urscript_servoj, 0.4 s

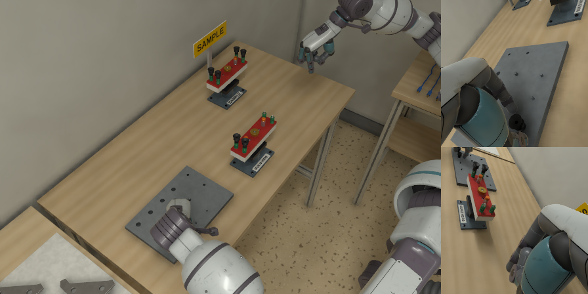R joints 126 42 -62 110 94 -80 11, 680 -36 238, 0 0 -100, 52 86 0, 0, tips 29 54 100, 26 60 154, 9 55 93. L joints -17 83 60 96 110 -67 -40, 609 637 49, 2 -2 -100, -80 60 -3, 20, tips 21 -30 153, 23 -86 155, 9 -54 93. Torso joints 283. Camera 92 997 1123, 47 -47 -75, -71 -71 0
servoj([2.2045, 0.7278, -1.0825, 1.9187, 1.6334, -1.3961, 0.1893]) # right
rq_move(255) # right
set_thumb([0.029, 0.054, 0.100]) # right
set_index([0.026, 0.060, 0.154]) # right
set_middle([0.009, 0.055, 0.093]) # right
servoj([-0.2907, 1.4452, 1.0544, 1.6778, 1.9279, -1.1728, -0.6992]) # left
rq_move(212) # left
set_thumb([0.021, -0.030, 0.153]) # left
set_index([0.023, -0.086, 0.155]) # left
set_middle([0.009, -0.054, 0.093]) # left
set_torso([0.283])

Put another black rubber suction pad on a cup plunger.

set_thumb([0.030, 0.055, 0.101]) # right
set_index([0.026, 0.059, 0.154]) # right
set_middle([0.008, 0.054, 0.093]) # right
servoj([-0.2923, 1.4426, 1.0462, 1.6788, 1.9284, -1.1627, -0.7046]) # left
rq_move(221) # left
set_thumb([0.021, -0.034, 0.153]) # left
set_index([0.023, -0.081, 0.155]) # left
